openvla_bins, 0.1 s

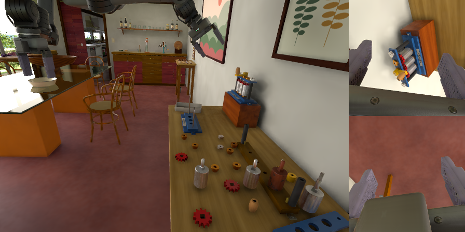R -507 -160 668, -4 92 40, -98 -12 19, 94. L 176 -316 828, 63 69 36, -73 35 59, 94. Base. Camera 1303, 4 -92 -40

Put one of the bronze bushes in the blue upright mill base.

128 128 128 128 128 128 255 125 129 129 124 111 128 255 128 128 128
